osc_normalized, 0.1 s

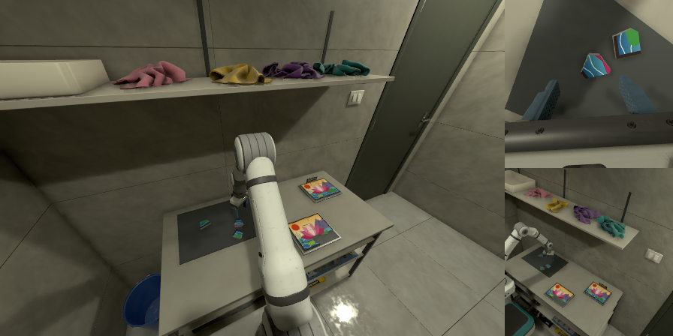R 610 -73 119, 0 0 -100, -58 82 -1, 76. Base. Camera 5 115 824, 76 -32 -56, -39 -92 0

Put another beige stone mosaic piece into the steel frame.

[0.016, 0.022, -0.067, 0.000, 0.000, 0.199, -0.12, 0.000, 0.000, 0.000]
